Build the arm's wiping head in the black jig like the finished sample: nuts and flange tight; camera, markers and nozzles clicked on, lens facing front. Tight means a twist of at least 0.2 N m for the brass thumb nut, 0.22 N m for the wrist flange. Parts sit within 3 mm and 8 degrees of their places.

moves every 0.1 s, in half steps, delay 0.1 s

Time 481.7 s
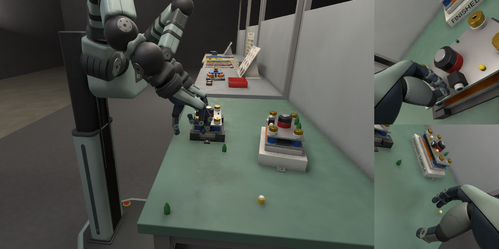C522 R500556389500600501597500523053t513507605i520571606m505572606r492534555e451456413 L512578495504600505401505484003t517467604i519456604m506447606r492464547e492476516

Lt500500499i500499500m500499500
Lt500502499i500497500m500497499
Lt498508500i501490500m500493499r500501502
Lt496512501i501486501r500502505
Lt496509501i500486501m500497500r500502507
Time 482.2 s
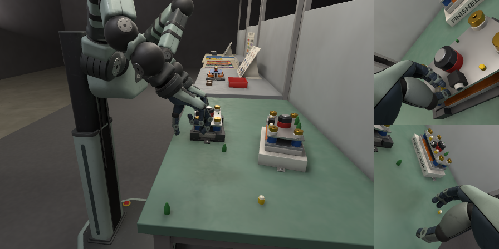C522 R500556389500600501597500523053t513507605i520571606m505572606r492534555e451456413 L512578495504600505401505483013t517472603i520450604m506442605r492465548e492476516

R502504500t500501500i500499500m500498500 L498498504t497505501i500494501m499501500
R523516490498498500500t500505500i500496500m500495500e538516493 L503474508500502500500i500500501r500500504
R549530479498496500500t500508500i500492500m500491500e561534484 L513448517500506500500
R570542471500496500500t500511500i500490500e566548467 L535446540500510500500
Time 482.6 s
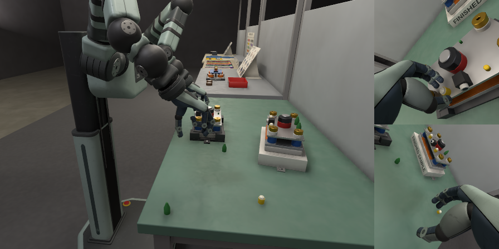C522 R503558387500600500597500524048t513509605i520569606m505569606r492534555e453457412 L512574496504600505401505484025t513479604i520441605m505442605r492466554e492474518

R582548466500496500500t500504500i500495500m500494500 L555460564498514500500r500500501
R586552464500496500500t500504500i500495500m500495500 L564472578498516500500
R584552466498496498500t500501500i500499500m500499500e545566451 L566480582498518500500
R582552464498496498500t500507499i499495499m500496499e539570453 L564482582500518500500
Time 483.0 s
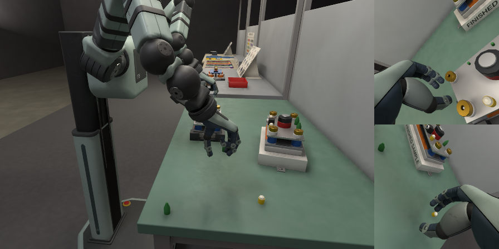C522 R521568379499600501596501527033t513516605i520561606m505561606r492534555e466469404 L524566509504600503400504495024t513479604i520442606m505442605r492466555e494468541

R580552464498496498500t500501500i500499500m500499500 L560484584500516500500
R578554464500496498500t500502499i500498499m500498499 L552484589500516500500
R570552469500496498500t500499500i500501500m500501500 L545482593500518500500
R550546476498496498500 L529482600500518500500
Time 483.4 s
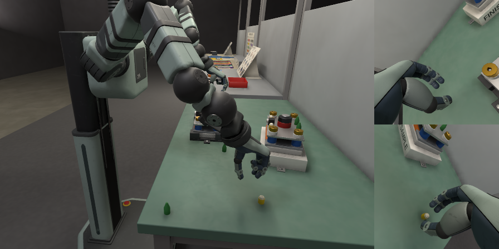C522 R537579371500600500596500530027t513519604i520559605m505559605r492534555e475484395 L536562526503600503400503507024t513479604i520443606m505442605r492466555e493472572

R531538488498496498500m500501500 L515482605500516500500e433560633
R512522497 L497482606500516500500
L483484605500518502500
L469484598500518502500e415606598
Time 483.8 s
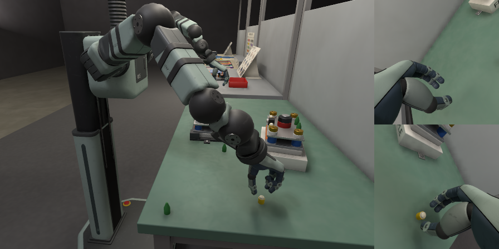C522 R543586368500600500595500532029t513518604i520560605m505560605r492534555e479496392 L539558547503600502402502519024t513479604i520443606m505442605r492466555e479484600

R498500500500500500500t500501500 L459486595500518502500e422634582
L455488595500516502500e430642559
L454490591500516502500
L461494573502512502500
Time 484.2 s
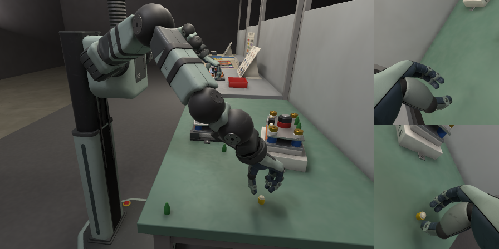C522 R543585368500600500595500532028t513519604i520560605m505560605r492534555e479496391 L531555567502600500405502531024t513479604i520443606m505442605r492466555e462511618

L471498550502510502500
L477500538502508502500e480524503
L478500536502506502500e474508504
L480506533502508502500e472502504
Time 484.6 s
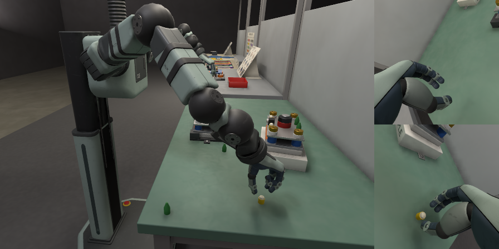C522 R543585368500600500595500532028t513519604i520560605m505560605r492534555e479496391 L526554577501600500408501538024t513479604i520443606m505442605r492466555e454526620

L484512529500514500500e474508502
L489514519500512500500
L495506508
hold
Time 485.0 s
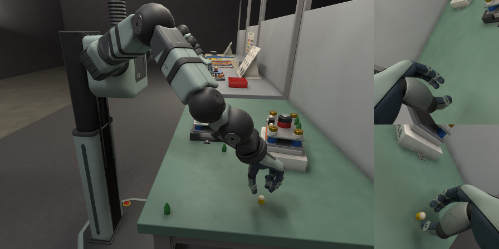C522 R543585368500600499595500532028t513519604i520560605m505560605r492534555e479496391 L523556582501600500411501545024t513479604i520443606m505442605r492466555e449528621

hold
hold
hold
R500510504 L498502500
R500520506
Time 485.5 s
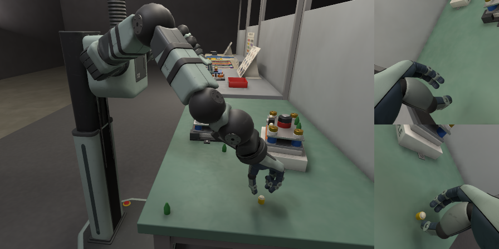C522 R543585368500600499595500532028t513519604i520560605m505560605r492534555e479496391 L523556582500600500411500545024t513479604i520443606m505442605r492466555e449528621

R500528504
R500528502t500501500i500499500m500499500
R498524500t500504500i500496500m500495500
R498516500t500508500i500492500m500492500
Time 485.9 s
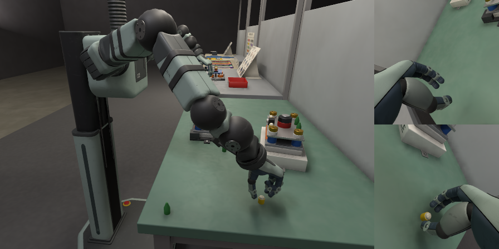C522 R544590369500600499595500532028t513519604i520560605m505560605r492534555e480499391 L523556582500600500411500545024t513479604i520443606m505442605r492466555e449528621

R498508500t500510500i500490500m500489500
Rt500503500i500499500m500499500
R498502500t500498500i500499500m500499500
R498502500t500498500i500498500
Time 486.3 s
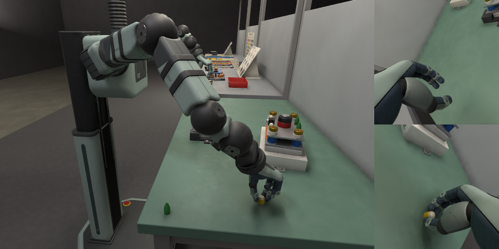C522 R544592369500600499595500532011t513527604i520551605m505551606r492534555e481501391 L523556582500600500411500545024t513479604i520443606m505442605r492466555e449528621

Rt500502500i500498500m500498500
Rt500507499i500497499m500496499r500500499
Rt500502500i500498500m500497500r500500501
Ri500500501m500499500
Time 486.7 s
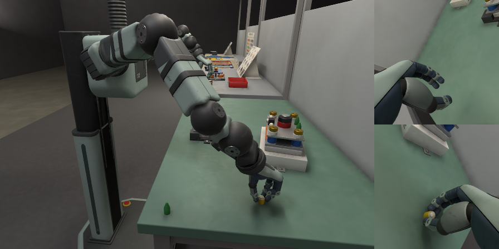C522 R544592369500600499595500532011t513527604i520550605m505551605r492534555e481501391 L523556582500600500411500545024t513479604i520443606m505442605r492466555e449528621

Rt500504499i500498500m500498499r501500500
Rt501509497i499496498m500496498r500500497e487498489
Rt501511497i499495498m500495498e474496478
Re466496472
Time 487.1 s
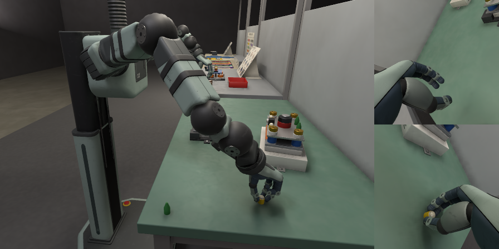C522 R544592369500600499595500532009t513528604i520549605m505550605r492534555e480501390 L523556582500600500411500545024t513479604i520443606m505442605r492466555e449528621

Rt500510497m499494498r500500498e468500472
Ri499495498r500500498e470504474
Rr500500498e470508474
Rr500500498e472512476
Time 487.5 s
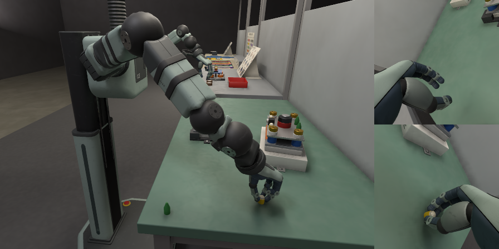C522 R544592369500600500595500532007t513529604i520549605m505550605r492534552e473501384 L523556582501600500411500545024t513479604i520443606m505442605r492466555e449528621

Re474514478
Ri499496499r500500498e474518478
Re477520480
R498502500e479524481
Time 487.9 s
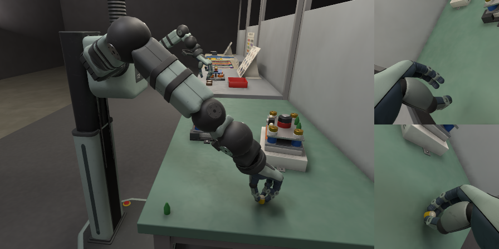C522 R544592369500600500595500532007t513529604i520548605m504550605r492534550e467504379 L523556582500600500411500545024t513479604i520443606m505442605r492466555e449528621

R498496504r500501499e479516485
R493472515498506500500e473492488
R488450533500512500500
R478446562500518500500
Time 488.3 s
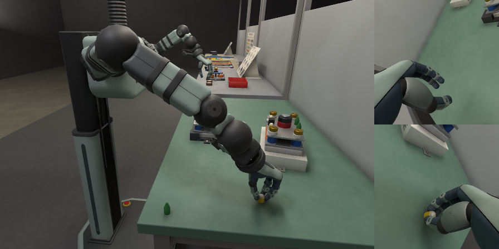C522 R543590370500600499595501530007t513529604i519549605m504550605r492535548e461506376 L523556582500600500411500545024t513479604i520443606m505442605r492466555e449528621

R468460584500522500500m500494497r500501499
R465468597500524500500
R465474597500524500500
R465478597500524500500
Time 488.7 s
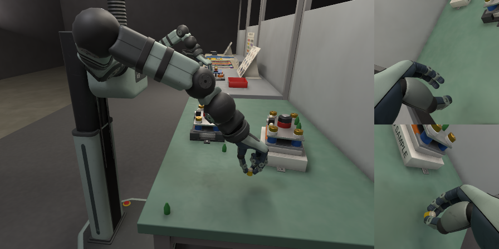C522 R538581386500600499599500516007t513529604i519549605m504550605r492536547e453499374 L523556582500600500411500545024t513479604i520443606m505442605r492466555e449528621

R465480599500524500500
R465480599500524500500
R465480599500524502500e541454539
R465480599500524502500
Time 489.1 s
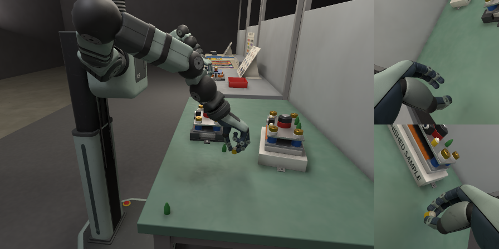C522 R532576406500600499600500498007t513529604i519549605m504550605r492536547e455492378 L523556582500600500411500545024t513479604i520443606m505442605r492466555e449528621

R463482599502524500500
R463482599502524500500
R465480599500524500500
R465480599500526502500
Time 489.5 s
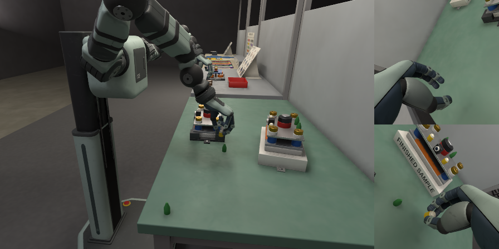C522 R525571427500600499598500481007t513529604i519549605m504550605r492536547e467480392 L523556582500600500411500545024t513479604i520443606m505442605r492466555e449528621

R465480599502526500500
R463482599502526500500
R463484597500524500500
R463488597e504478618
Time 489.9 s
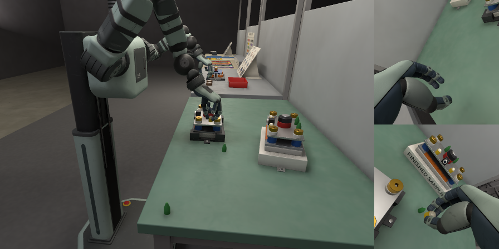C522 R518567448500600499593500464007t513529604i519549605m504550605r492536547e477468421 L523556582500600500411500545024t513479604i520443606m505442605r492466555e449528621

R465494595
R468508586
R473522572
R481532547
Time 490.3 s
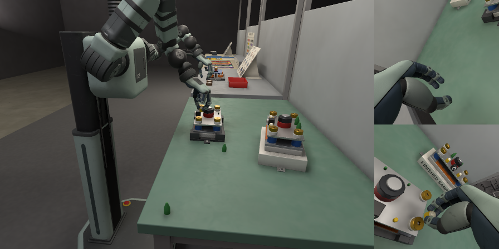C522 R512565468500600499591500459007t513529604i519549605m504550605r492536547e478465445 L523556582500600500411500545024t513479604i520443606m505442605r492466555e449528621

R492532523
R496522504
hold
hold
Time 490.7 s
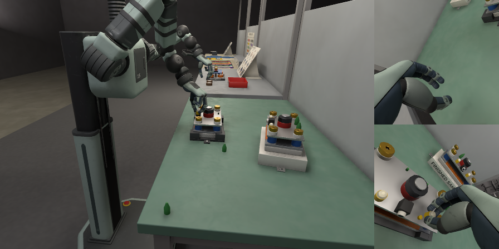C522 R510571475500600499591500459007t513529604i519549605m504550605r492536547e480468454 L523556582500600500411500545024t513479604i520443606m505442605r492466555e449528621

Rt499509497i500496499
hold
hold
hold
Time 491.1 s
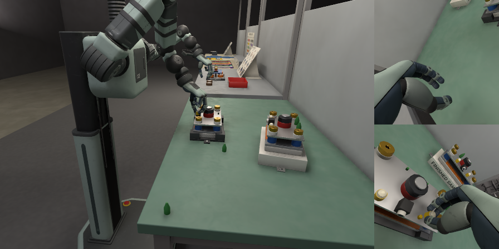C522 R510571475500600499591500459007t512529604i520548605m504550605r492536547e480468454 L523556582500600500411500545024t513479604i520443606m505442605r492466555e449528621

R498500496
hold
hold
R498504498
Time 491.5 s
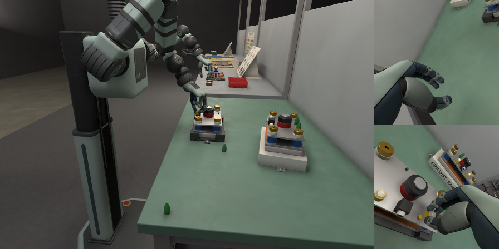C522 R510571475500600499591500459007t512529604i520548605m504550605r492536547e480468454 L523556582500600500411500545024t513479604i520443606m505442605r492466555e449528621

R496510504498502494500t501515495i498495498m500491496
R495518508497502490500t502517493i498493497m500490495
R495518508497500492500t502518493m500489495
R496516502
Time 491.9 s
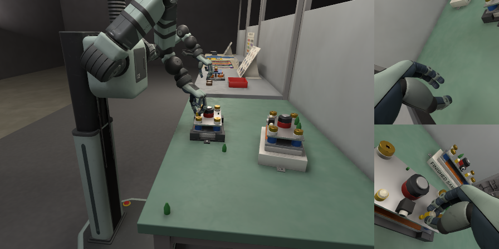C522 R510572476503600498591497458006t512530604i519548605m504550605r492536547e480470458 L523556582500600500411500545024t513479604i520443606m505442605r492466555e449528621

R498514498i499492497e512512503
R498514496e516516499
Re512510497
Rm500489494
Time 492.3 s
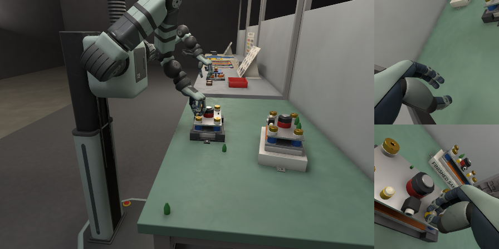C522 R509575476504600497591495458002t513533603i520546604m505549605r492536547e483473461 L523556582500600500411500545024t513479604i520443606m505442605r492466555e449528621

hold
hold
R498506498
R498510498
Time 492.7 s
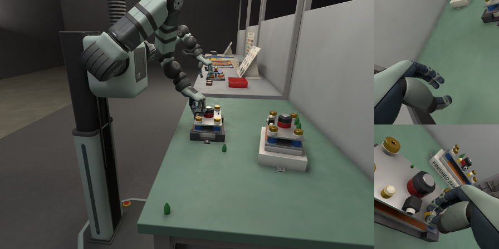C522 R509576476504600497591495458005t513531603i520547605m505550605r492536547e483473461 L523556582500600500411500545024t513479604i520443606m505442605r492466555e449528621

R498512498e508510501
R498512498e512514497
R498514498500500500500e512514497
R498514498
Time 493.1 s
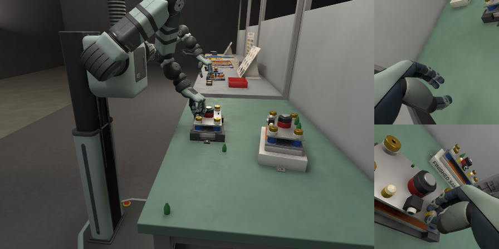C522 R509576476505600497591495458005t513531604i520547605m505550605r492536547e485475461 L523556582501600500411500545024t513479604i520443606m505442605r492466555e449527621

hold
Ri498495498
hold
hold
R496504498
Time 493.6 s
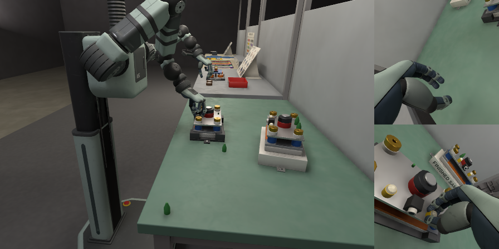C522 R510577476505600497591494458005t513530604i520547604m505550605r492536547e485476461 L523556582501600500411500545024t513479604i520443606m505442605r492466555e449528621

R496498498
R498498498
hold
hold
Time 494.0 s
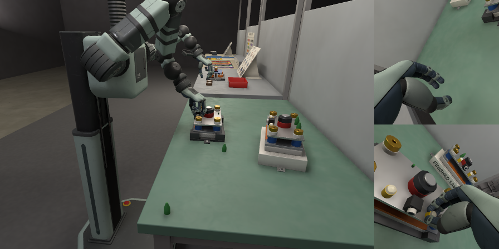C522 R509576476504600497591495458006t513530604i520547604m505550605r492536547e485475460 L524556582500600500411500545024t513479604i520443606m505442605r492466555e449528621

hold
Rt501513496i499495499m500491496
R498502498t500505499i500498500m500497499
Rt500499500i500501500m500501500
hold
Rm500501500
Rt500499500i500501500m500501500
Rt500497500i500503500m500503500
Rt500493500i500508500m500507500r500499502
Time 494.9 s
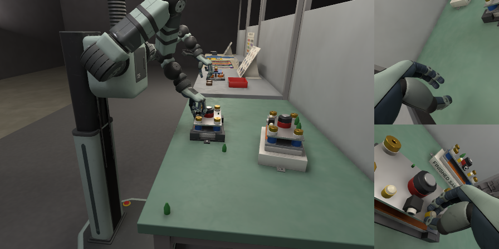C522 R510576476504600497591495458010t513528604i520549605m505552605r492536547e485475460 L523556582500600500411500545024t513479604i520443606m505442605r492466555e449528621

Ri500509500r500499504
Ri500506500m500503500r500499504
R498498498t500499500i500502500r500499505
R498474496t500497500i500502500m500501500r500499504
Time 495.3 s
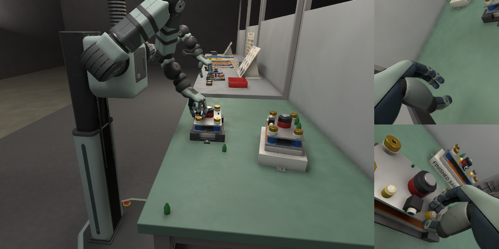C522 R509576476504600497591495458023t512522604i520557605m505558605r492535550e485475460 L523556582500600500411500545024t513479604i520443606m505442605r492466555e449528621

R501450492500498500500r500499504
R514444467500496502500r500500502
R528454442502494502500
R541480421502494502500
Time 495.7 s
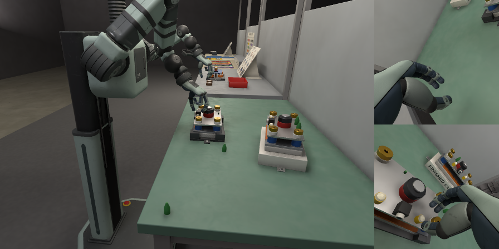C522 R511568474504600497591495460027t512519604i520559605m505559605r492534555e481469452 L523556583500600500411500545024t513479604i520443606m505442605r492466555e449528621

R546502415502492502500
R548518414500492502500e512526391
R546526419500494500500
R542534419502494502500
